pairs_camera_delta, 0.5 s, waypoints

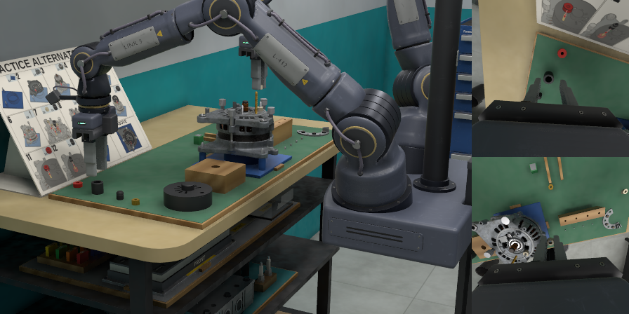R 56 -177 1906, 0 96 29, 59 -23 78, 13. L -289 21 1631, -1 96 28, 28 -27 92, 38. Base. Camera 547, 1 -96 -28

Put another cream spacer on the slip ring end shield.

R: position x=-38 y=+2 z=-116 rotation rx=-0.2 ry=-0.1 rz=+0.0 grip=-13 | base forward=+0 left=+0 turn_left=+0.0
